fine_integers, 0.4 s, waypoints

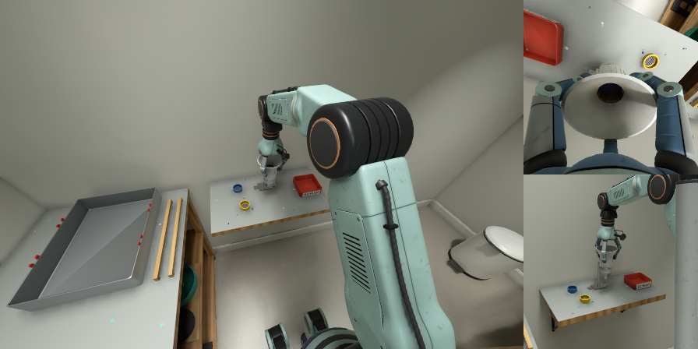R 556 -4 185, 0 0 -100, 25 97 0, 59, tips 0 -38 147, 32 19 147, -32 18 147. Camera 54 185 658, 69 -22 -69, -30 -95 0
55616,-408,18530,-3982,-31124,32,5879,0,-3772,14665,3219,1869,14685,-3244,1829,14673

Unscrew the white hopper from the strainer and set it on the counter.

55621,-398,18525,-2201,-31304,30,3990,0,-2941,14497,2259,1290,14413,-2239,1321,14392
